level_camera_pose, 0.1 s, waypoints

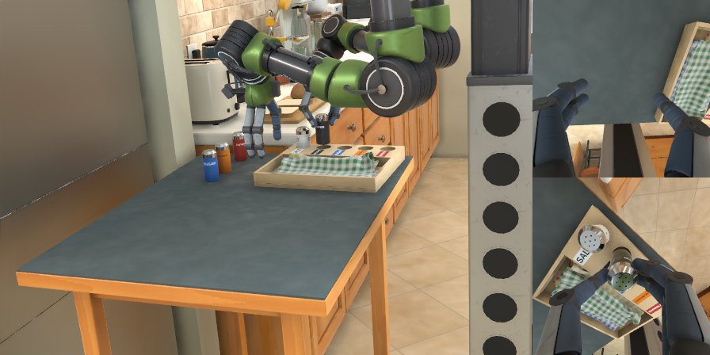R 113 415 1840, 0 100 0, 91 0 41, 30, tips 0 -24 145, 12 24 147, -12 23 147. L -31 364 1451, 3 100 8, 41 -8 91, 92, tips 0 55 146, 12 -53 147, -12 -54 147. Base. Camera 525, -3 29 96, 100 9 0
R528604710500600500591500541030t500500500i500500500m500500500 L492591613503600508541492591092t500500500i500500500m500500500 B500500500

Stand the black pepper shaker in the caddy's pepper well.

R528606710502600502591498541016t500513496i500488497m500490497 L492591613503600509541491591091
